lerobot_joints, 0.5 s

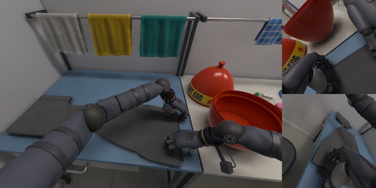R joints 56 72 -80 132 82 -41 -23, 351 -159 797, 2 7 -100, 25 97 7, 62, tips 14 8 124, 21 85 125, 3 85 125, -13 85 122, -28 87 110. L joints 70 -7 -77 54 86 -64 -42, 526 -183 796, 1 6 -100, 10 99 6, 53, tips 15 -13 124, 21 -81 125, 4 -80 125, -12 -81 122, -27 -83 109. Torso joints 609. Base. Head 0 42. Camera 132 1 1327, 74 0 -67, 0 -100 0
{"right_j1.pos": 55.6, "right_j2.pos": 72.2, "right_j3.pos": -79.9, "right_j4.pos": 131.6, "right_j5.pos": 82.2, "right_j6.pos": -40.7, "right_j7.pos": -23.4, "right_grip.pos": 65, "right_thumb_x.pos": 14.4, "right_thumb_y.pos": 8.0, "right_thumb_z.pos": 124.1, "right_index_x.pos": 21.2, "right_index_y.pos": 85.1, "right_index_z.pos": 125.0, "right_middle_x.pos": 3.5, "right_middle_y.pos": 85.1, "right_middle_z.pos": 125.1, "right_ring_x.pos": -12.8, "right_ring_y.pos": 85.4, "right_ring_z.pos": 121.6, "right_little_x.pos": -28.0, "right_little_y.pos": 87.3, "right_little_z.pos": 109.5, "left_j1.pos": 69.9, "left_j2.pos": -7.2, "left_j3.pos": -76.8, "left_j4.pos": 54.3, "left_j5.pos": 86.4, "left_j6.pos": -64.2, "left_j7.pos": -41.8, "left_grip.pos": 55, "left_thumb_x.pos": 14.8, "left_thumb_y.pos": -12.9, "left_thumb_z.pos": 124.4, "left_index_x.pos": 20.7, "left_index_y.pos": -80.7, "left_index_z.pos": 125.3, "left_middle_x.pos": 4.1, "left_middle_y.pos": -80.5, "left_middle_z.pos": 125.3, "left_ring_x.pos": -12.4, "left_ring_y.pos": -81.0, "left_ring_z.pos": 121.7, "left_little_x.pos": -27.4, "left_little_y.pos": -83.5, "left_little_z.pos": 109.3, "t1.pos": 608.9, "forward.pos": 0.0, "left.pos": 0.0, "turn_left.pos": 0.0, "pan.pos": 0.0, "tilt.pos": 42.1}

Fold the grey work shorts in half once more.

{"right_j1.pos": 54.7, "right_j2.pos": 71.5, "right_j3.pos": -80.2, "right_j4.pos": 130.6, "right_j5.pos": 82.5, "right_j6.pos": -39.1, "right_j7.pos": -24.3, "right_grip.pos": 32, "right_thumb_x.pos": 16.5, "right_thumb_y.pos": 32.9, "right_thumb_z.pos": 121.3, "right_index_x.pos": 20.7, "right_index_y.pos": 71.9, "right_index_z.pos": 124.5, "right_middle_x.pos": 3.9, "right_middle_y.pos": 78.5, "right_middle_z.pos": 124.6, "right_ring_x.pos": -12.8, "right_ring_y.pos": 79.4, "right_ring_z.pos": 121.6, "right_little_x.pos": -27.0, "right_little_y.pos": 81.3, "right_little_z.pos": 109.5, "left_j1.pos": 71.1, "left_j2.pos": -6.8, "left_j3.pos": -79.7, "left_j4.pos": 53.8, "left_j5.pos": 89.2, "left_j6.pos": -63.1, "left_j7.pos": -42.2, "left_grip.pos": 24, "left_thumb_x.pos": 16.8, "left_thumb_y.pos": -36.4, "left_thumb_z.pos": 120.4, "left_index_x.pos": 20.7, "left_index_y.pos": -68.1, "left_index_z.pos": 123.8, "left_middle_x.pos": 4.1, "left_middle_y.pos": -73.7, "left_middle_z.pos": 123.8, "left_ring_x.pos": -12.4, "left_ring_y.pos": -75.0, "left_ring_z.pos": 121.7, "left_little_x.pos": -27.4, "left_little_y.pos": -76.5, "left_little_z.pos": 109.4, "t1.pos": 608.7, "forward.pos": -0.1, "left.pos": 0.0, "turn_left.pos": 0.0, "pan.pos": 0.0, "tilt.pos": 42.0}
